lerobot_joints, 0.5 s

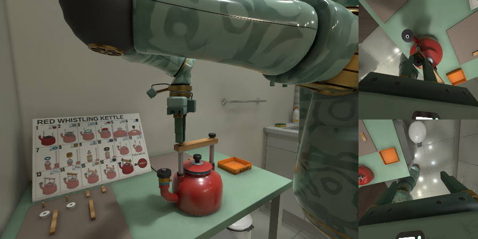R joints 164 51 -138 110 -87 108 -172, 381 -296 410, 3 0 -100, -1 -100 0, 110. L joints 114 72 -107 128 -117 106 64, 358 308 226, 0 0 -100, 68 -74 0, 25. Torso joints 390. Base. Camera -42 570 345, 83 -54 -13, -54 -84 0
{"right_j1.pos": 163.7, "right_j2.pos": 51.3, "right_j3.pos": -137.7, "right_j4.pos": 110.5, "right_j5.pos": -86.7, "right_j6.pos": 108.1, "right_j7.pos": -172.3, "right_grip.pos": 100, "left_j1.pos": 114.2, "left_j2.pos": 71.6, "left_j3.pos": -106.9, "left_j4.pos": 127.9, "left_j5.pos": -117.5, "left_j6.pos": 106.0, "left_j7.pos": 64.4, "left_grip.pos": 22, "t1.pos": 390.0, "forward.pos": 0.0, "left.pos": 0.0, "turn_left.pos": 0.0}

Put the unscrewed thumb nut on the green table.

{"right_j1.pos": 163.5, "right_j2.pos": 51.4, "right_j3.pos": -137.8, "right_j4.pos": 110.6, "right_j5.pos": -86.8, "right_j6.pos": 107.8, "right_j7.pos": -172.2, "right_grip.pos": 100, "left_j1.pos": 109.4, "left_j2.pos": 71.8, "left_j3.pos": -101.8, "left_j4.pos": 127.8, "left_j5.pos": -119.2, "left_j6.pos": 108.1, "left_j7.pos": 127.8, "left_grip.pos": 18, "t1.pos": 391.5, "forward.pos": 0.0, "left.pos": 0.0, "turn_left.pos": 0.0}
